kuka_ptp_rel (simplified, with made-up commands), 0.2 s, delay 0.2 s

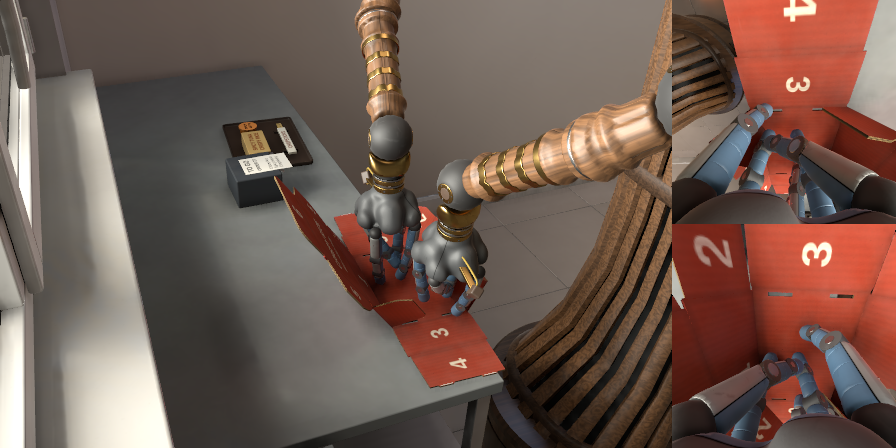R joints 25 73 -119 90 71 -62 -61, 618 -47 821, -1 1 -100, -70 71 1, 0, tips 0 25 162, 39 7 188, 0 32 190, -31 2 189. L joints 33 82 -130 101 77 -44 -67, 568 100 830, -4 -17 -98, 76 63 -14, 0, tips 0 -25 162, 32 -5 189, -1 -34 189, -32 -4 190. Torso joints 478. Base. Camera 1089 982 1675, -28 -78 -56, -94 33 0

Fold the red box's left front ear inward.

R: PTP_REL {A1 -0.01, A2 -0.02, A3 -0.01, A4 -0.06, A5 0.04, A6 0.03, A7 -0.06}
R: SET_thumb({thumb_x 0.0, thumb_y -0.9, thumb_z 0.8})
R: SET_index({index_x -1.6, index_y -0.4, index_z 0.7})
R: SET_middle({middle_x 0.0, middle_y 0.5, middle_z -0.9})
R: SET_ring({ring_x 1.2, ring_y 1.4, ring_z -0.7})
L: PTP_REL {A1 2.17, A2 -0.40, A3 0.30, A4 0.74, A5 -0.83, A6 -0.52, A7 11.37}
L: SET_thumb({thumb_x 0.0, thumb_y -1.3, thumb_z -0.4})
L: SET_middle({middle_x 1.0, middle_y 5.3, middle_z -0.7})
